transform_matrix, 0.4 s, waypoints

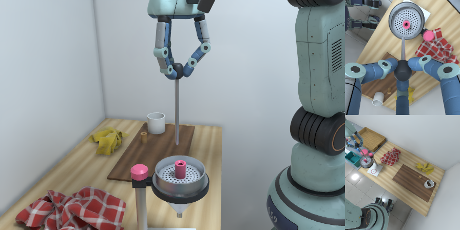R 398 77 430, -3 -2 -100, 96 -29 -2, 17, tips 0 -16 145, 15 8 145, -14 8 145. Base. Camera 519 531 535, -22 -90 -38, -97 24 0
matrix: 0.292 0.956 -0.026 0.398 0.956 -0.292 -0.018 0.077 -0.025 -0.020 -0.999 0.430; gripper: 0.017; thumb: 0.000 -0.016 0.145; index: 0.015 0.008 0.145; middle: -0.014 0.008 0.145
base: 0.000 0.000 0.000

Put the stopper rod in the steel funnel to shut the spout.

matrix: 0.292 0.956 -0.028 0.398 0.956 -0.292 -0.009 0.107 -0.017 -0.024 -1.000 0.421; gripper: 0.002; thumb: 0.000 0.006 0.132; index: -0.012 -0.008 0.125; middle: 0.014 -0.007 0.125
